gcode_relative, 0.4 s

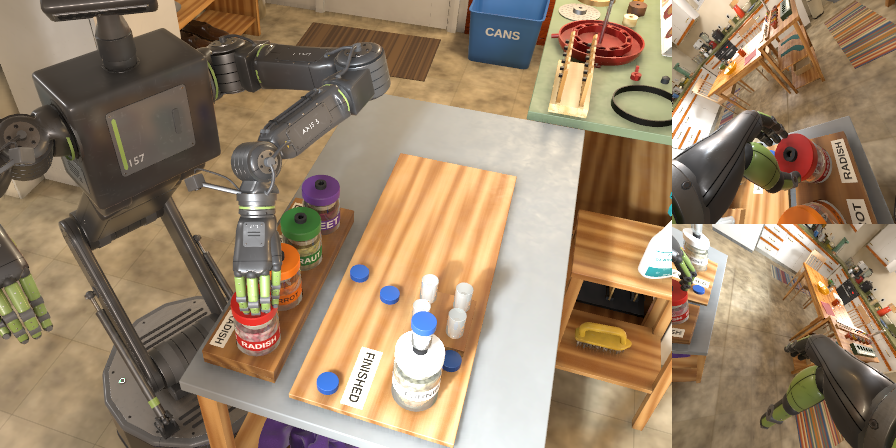R 359 -352 281, 0 0 -100, 100 0 0, 96, tips 15 -12 123, 21 106 124, 4 106 125, -13 107 122, -28 104 102. L 460 -42 158, 1 0 -100, -75 66 -1, 56, tips 15 -11 125, 21 -82 126, 4 -82 125, -12 -83 121, -27 -81 111. Base. Camera 1112 -414 991, -56 48 -68, 65 76 0

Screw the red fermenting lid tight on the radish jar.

T1 G91 G1 X0.2 Y-0.2 Z-0.1
T2 G91 G1 X0.7 Y-1.1 Z0.5 A-0.3 B-0.1 C41.6 S55.9
